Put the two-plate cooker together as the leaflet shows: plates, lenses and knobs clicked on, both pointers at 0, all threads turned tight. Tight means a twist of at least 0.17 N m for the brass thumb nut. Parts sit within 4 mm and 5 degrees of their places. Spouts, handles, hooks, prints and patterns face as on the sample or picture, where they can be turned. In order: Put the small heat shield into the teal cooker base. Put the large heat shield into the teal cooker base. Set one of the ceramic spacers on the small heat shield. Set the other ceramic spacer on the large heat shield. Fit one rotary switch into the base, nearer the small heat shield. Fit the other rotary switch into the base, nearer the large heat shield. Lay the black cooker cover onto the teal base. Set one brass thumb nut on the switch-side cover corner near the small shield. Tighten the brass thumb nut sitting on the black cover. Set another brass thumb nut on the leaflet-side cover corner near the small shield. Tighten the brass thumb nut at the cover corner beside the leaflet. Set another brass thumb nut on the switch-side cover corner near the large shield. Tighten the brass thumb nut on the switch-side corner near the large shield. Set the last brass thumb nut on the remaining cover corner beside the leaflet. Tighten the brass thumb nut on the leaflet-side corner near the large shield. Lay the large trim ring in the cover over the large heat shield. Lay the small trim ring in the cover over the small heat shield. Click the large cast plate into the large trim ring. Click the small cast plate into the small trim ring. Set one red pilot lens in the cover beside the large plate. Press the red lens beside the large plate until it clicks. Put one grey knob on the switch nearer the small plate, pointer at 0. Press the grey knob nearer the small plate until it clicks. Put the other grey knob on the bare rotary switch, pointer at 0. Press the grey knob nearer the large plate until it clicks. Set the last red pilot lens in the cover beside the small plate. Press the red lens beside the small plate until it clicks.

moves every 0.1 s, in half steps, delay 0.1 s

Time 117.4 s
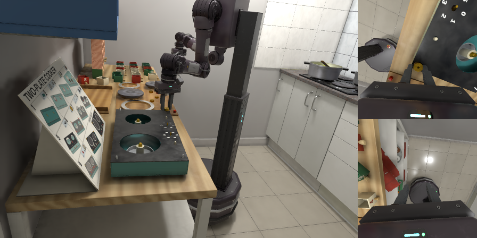C524 R510607750500600500592500538046e574576693 L497611522500600499413500450026e540577599

L502500479
L516498468
L518498476
L516498497
L502500522
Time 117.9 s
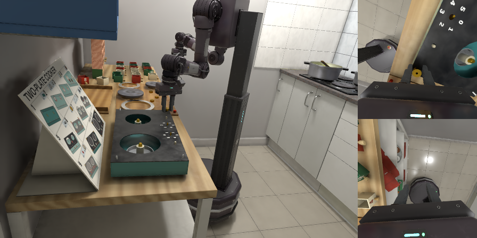C524 R510607750500600500592500538046e574576693 L499612518500600500413501450026e538577596

L488498535
L484498525
L488498502
L504498479
L516500464
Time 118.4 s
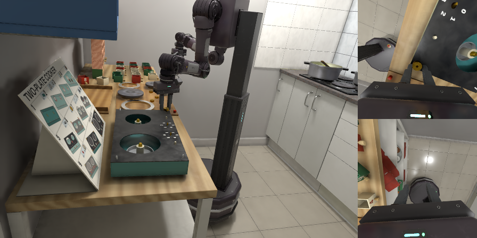C524 R510607751500600500592500538046e574576693 L496612521501600500413501450026e539577598

L518500476e500500490
L516498497
L502498520
L488498535
L484498525
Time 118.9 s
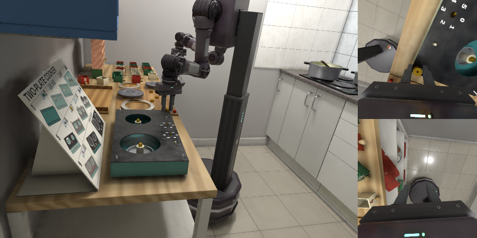C524 R510607750500600500592500538046e574576693 L498612520500600500413500450026e539577597

L488498502
L504498479
L516498464
L520498476
L516498497
